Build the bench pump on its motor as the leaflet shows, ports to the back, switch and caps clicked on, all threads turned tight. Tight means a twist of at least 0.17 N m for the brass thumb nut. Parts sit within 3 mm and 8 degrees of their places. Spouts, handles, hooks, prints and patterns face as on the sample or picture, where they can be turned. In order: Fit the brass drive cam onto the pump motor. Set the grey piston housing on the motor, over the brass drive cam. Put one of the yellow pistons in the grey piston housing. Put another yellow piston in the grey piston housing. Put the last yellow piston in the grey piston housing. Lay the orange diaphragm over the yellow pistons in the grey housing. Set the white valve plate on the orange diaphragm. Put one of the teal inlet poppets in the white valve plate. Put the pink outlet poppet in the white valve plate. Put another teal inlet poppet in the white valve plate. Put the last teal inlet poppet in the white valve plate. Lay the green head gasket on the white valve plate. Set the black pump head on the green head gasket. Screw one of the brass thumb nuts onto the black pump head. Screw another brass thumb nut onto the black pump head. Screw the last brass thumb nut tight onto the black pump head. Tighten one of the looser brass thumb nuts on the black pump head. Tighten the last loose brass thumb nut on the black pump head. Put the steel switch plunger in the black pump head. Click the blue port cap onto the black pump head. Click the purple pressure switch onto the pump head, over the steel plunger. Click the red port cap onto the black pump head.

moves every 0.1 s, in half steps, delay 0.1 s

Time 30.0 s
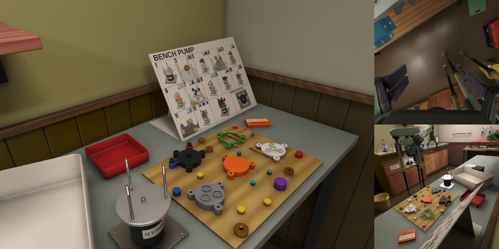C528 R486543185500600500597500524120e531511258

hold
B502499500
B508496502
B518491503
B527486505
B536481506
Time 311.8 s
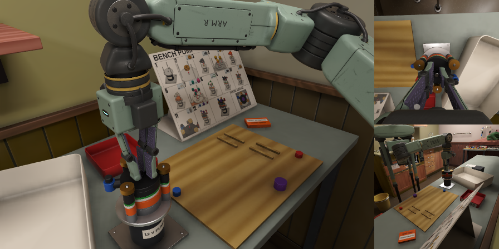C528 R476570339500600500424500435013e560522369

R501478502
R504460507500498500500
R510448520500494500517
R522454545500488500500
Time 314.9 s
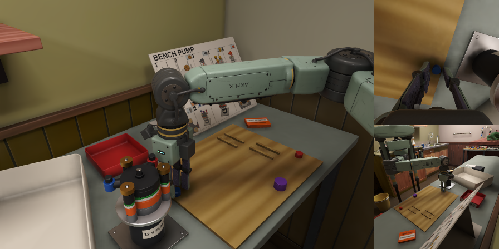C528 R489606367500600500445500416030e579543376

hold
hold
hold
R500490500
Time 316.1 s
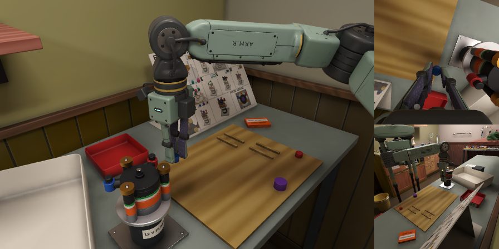C528 R489577367499600500448500415018e579530373

R481414478499460498500
R464424462500444500500
R453442449500436500500
R444466440500434500500
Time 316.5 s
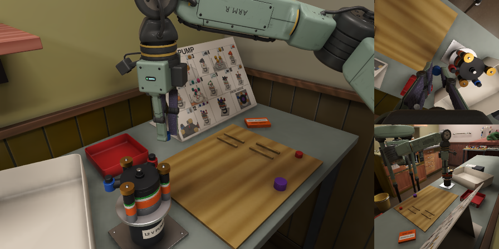C528 R483562360500600500481500402018e570524371

R439482434500434500500
R436498429500434500500
R435510427500436500500
R441520433500446500500
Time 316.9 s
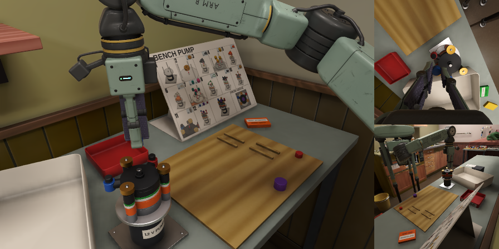C528 R470560346501600500527500404018e554524368

R450522447501460502500
R464518462499474503500
R481514478498486501500
R491510491
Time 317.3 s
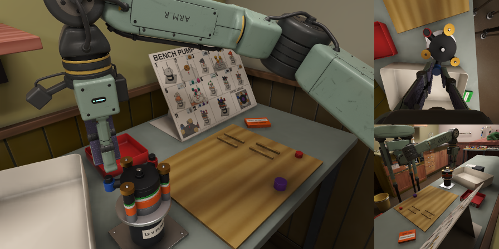C528 R462564337500600500547500412018e545526366

R496504497500498500500
R499500498
hold
hold
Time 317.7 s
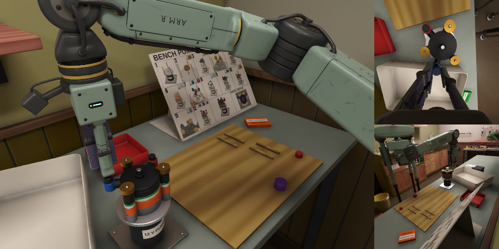C528 R462565337500600500548500412018e544526366

hold
R498508501
R498516501e505498502
R500520500e507492501
R500516500e508484498
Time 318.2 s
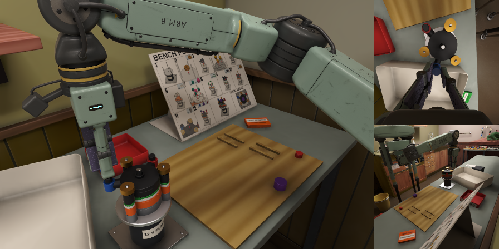C528 R462567337500600500548500412018e545526366

R500516500
R500516500
hold
hold
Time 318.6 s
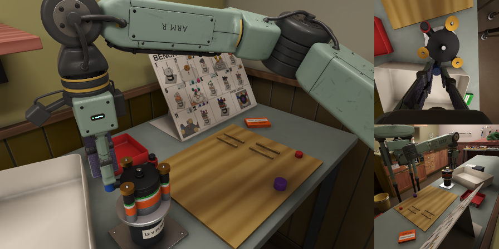C528 R462569337500600500548500412018e546525366

R500510500
R500516500
R500522500
R500530500
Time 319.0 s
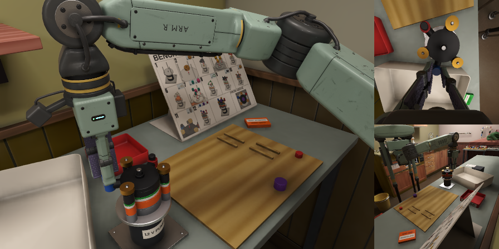C528 R462569337499600500547501412018e546525366

R500536500
R500540500
hold
hold
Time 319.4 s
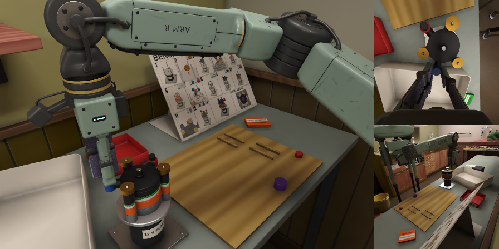C528 R462570337499600501547501412018e546525366

R500534500
R500528500
R500518500
R499508498
R499502498
R499496498
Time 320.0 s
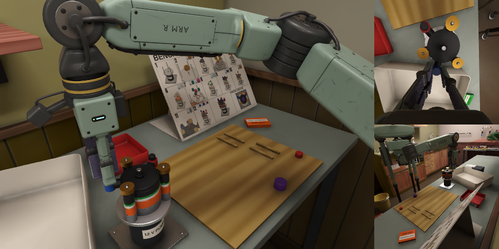C528 R462570337500600500547500412018e546525366

hold
hold
R499494498500500500510
R499494498500500500505
hold
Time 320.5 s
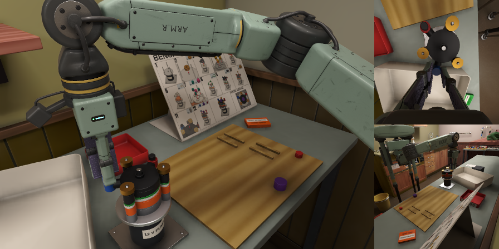C528 R462569337500600500547500412021e545525366

hold
R501502502
hold
hold
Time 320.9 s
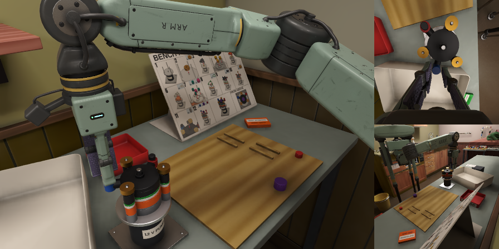C528 R462569337500600500547500412023e545525366

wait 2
R500490500
R503478501
R514464506500502500500
R533458513500506500516
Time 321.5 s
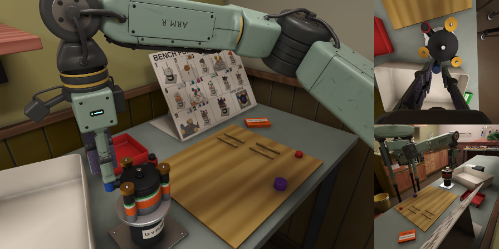C528 R462566337500600500548500412023e546523365

R562470523500512500500
R586488531500516500500
R602506540500520500500
R606516540500522500500
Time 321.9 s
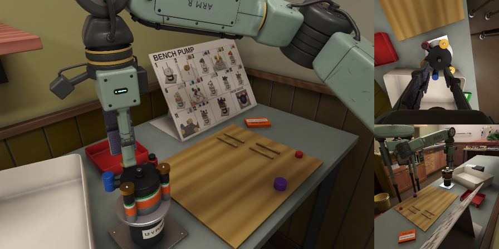C528 R476561342500600500539501408039e563521369

R603526539499526498500
R603530539499528498500
R603534539499528498500e611528504
R605538538499528498500
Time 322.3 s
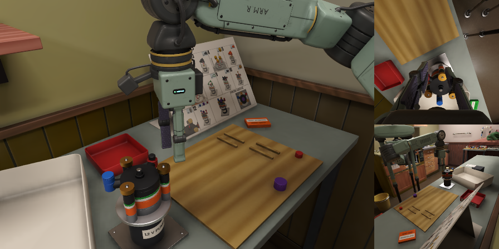C528 R497566350499600500522501402039e586525371

R601540538499528498500
R599542539499530498500
R598544537500530500500
R600546536500528500500
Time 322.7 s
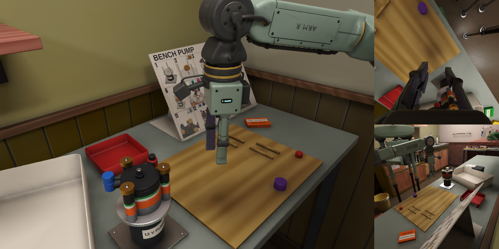C528 R518574358500600500501500400039e609531368

R595548536499526498500
R595552536499526498500
R593554535501524497500
R592560533501522497500
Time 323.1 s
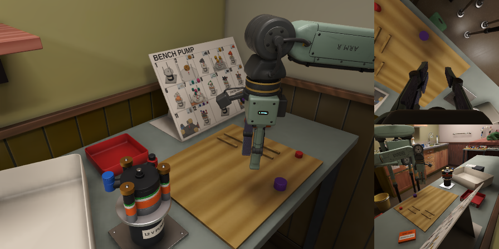C528 R537585365499600500483500402039e629539358

R576558528500518500500e564544453
R561556524500514500500e552546461
R537542513e528528475
R519528506501504497500e514514489
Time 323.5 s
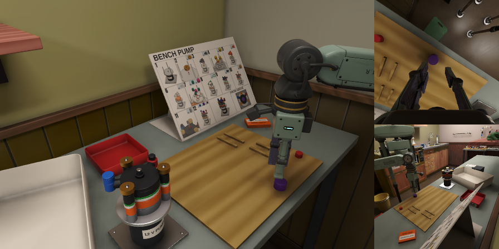C528 R552596371499600500471500404039e640547350

R505518502e504510498
R501506502e500498500
R500504500500500500500e502500499
hold
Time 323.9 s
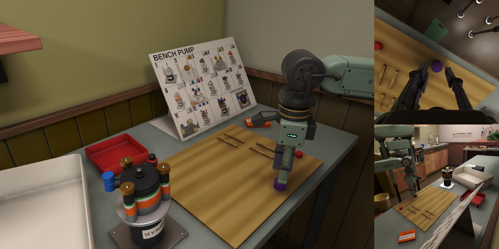C528 R554600371500600500470500405039e641548350

hold
hold
R499510498
R499520498
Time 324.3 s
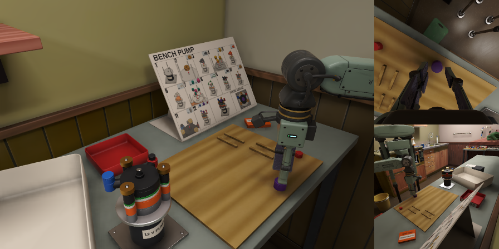C528 R554599371500600500470500405039e641548350

R499526498
R500522500500500500481
R500514500
R500508500
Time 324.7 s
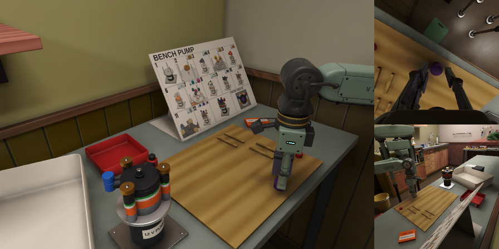C528 R553604371500600500470500405037e641551350

hold
hold
hold
hold
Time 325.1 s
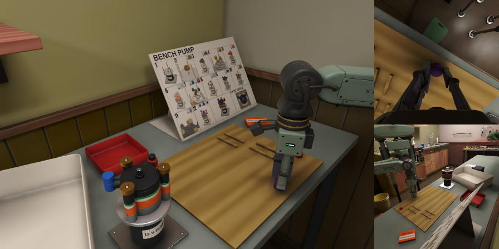C528 R553605371500600500470500405028e641551350

R500490500500500500490
R497476499
R487454495
R473436491
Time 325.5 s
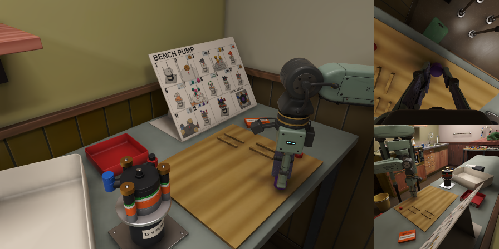C528 R553601371500600500470500405028e640548351

R451428482
R434426474
R420430468
R414434466
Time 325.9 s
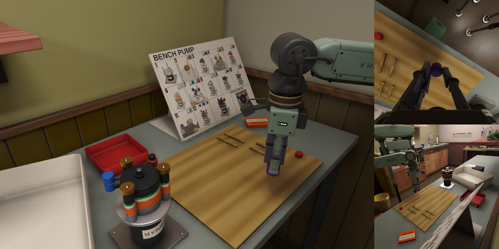C528 R542587367500600500470500405028e629538358

R409440464
R409446464
R409450464
R409452464
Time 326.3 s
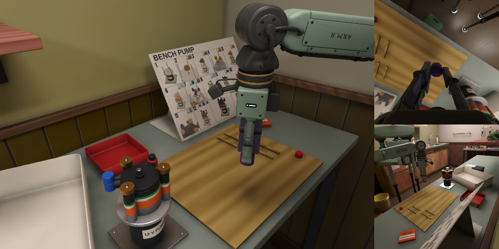C528 R524574359501600500470500405028e610527366

R406454463
R404456462e398464514
R403460460e395470509
R403466460
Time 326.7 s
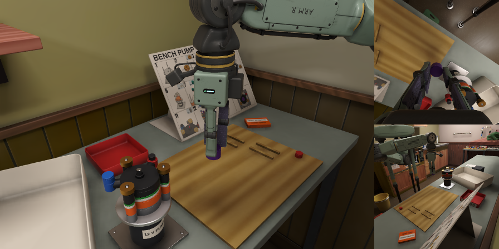C528 R504565352501600500470500405028e589519369

R400470460
R401476461
R409488464
R423500469
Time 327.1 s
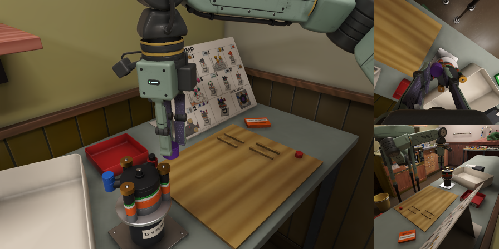C528 R484559343501600500470500405028e567514367

R448510481
R476516492
R493512499
R498508501
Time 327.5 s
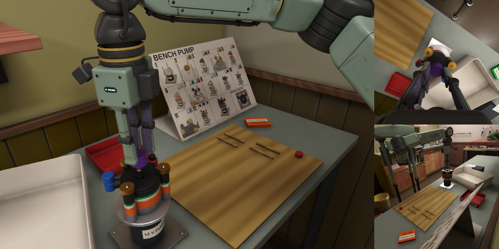C528 R475561340500600500470500405028e560514366

R500502500
hold
hold
hold
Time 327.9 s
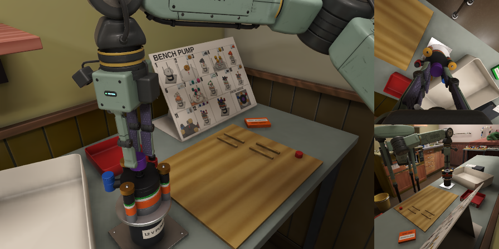C528 R475562340500600500470500405028e560514366

R498506501
R498512501
R500516500
R501516502
R501516502
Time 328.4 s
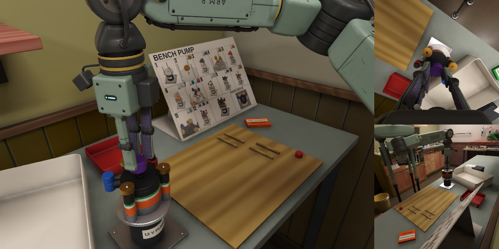C528 R475564340500600500470500405028e560515366

R500516500
R500514500
R500512500
R500508500
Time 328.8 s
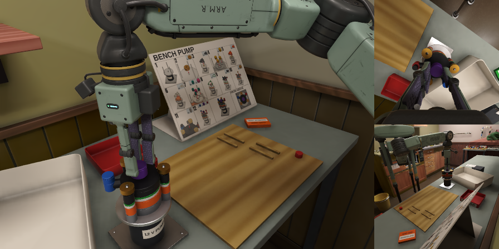C528 R475567340500600500470500405028e560516367

hold
hold
R500510500
R500516500
R500522500
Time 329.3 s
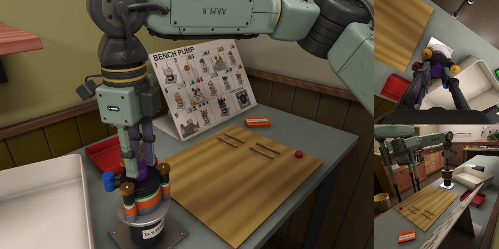C528 R475567340500600500470500405028e561516367

R500530500
R498534501
R498538501
R498540501
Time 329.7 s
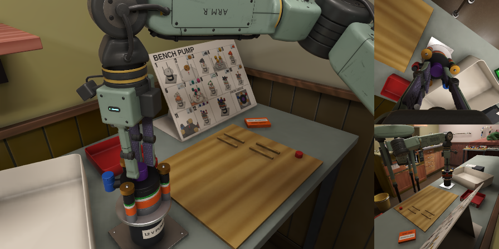C528 R475567340499600500470500405028e561517367

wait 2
R498534501
R498528501
R498518501
R500508500
R500502500
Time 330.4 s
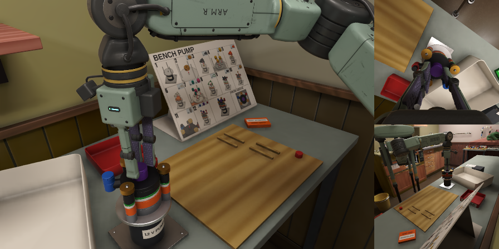C528 R475567340500600500470500405028e561517367

R498496501
hold
hold
R498494501500500500510
R500494500500500500505
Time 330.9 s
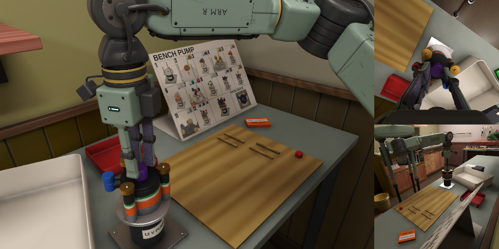C528 R475567340500600500470500405028e561516367

hold
hold
hold
hold
hold
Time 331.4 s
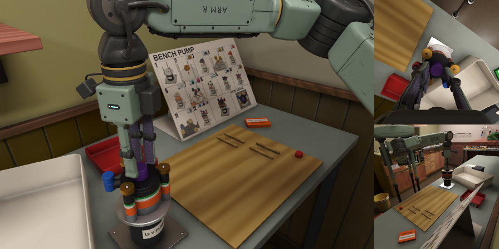C528 R475567340500600500470500405033e561516367

R500490500
R503480501500500500497
R519476511
R538482524
R564496540
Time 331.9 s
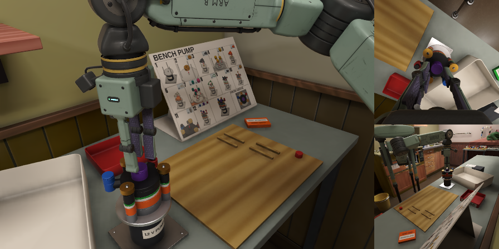C528 R477563341500600500470500405030e565515367

R583510551
R593522559
R599526561e605536511
R598530559
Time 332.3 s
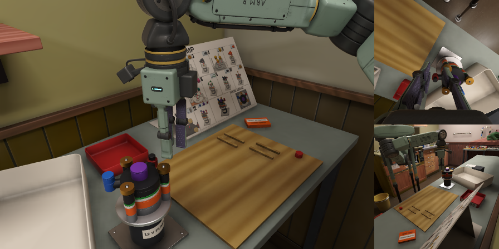C528 R494565352499600500470500405030e585519369

R598532559
R599534561
R598536559
R596536560
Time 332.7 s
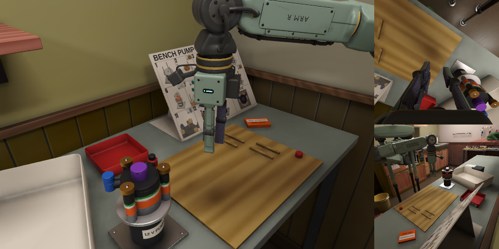C528 R514572364499600500470500405030e606527367

R595538558
R595538558
R595538558
R595538558
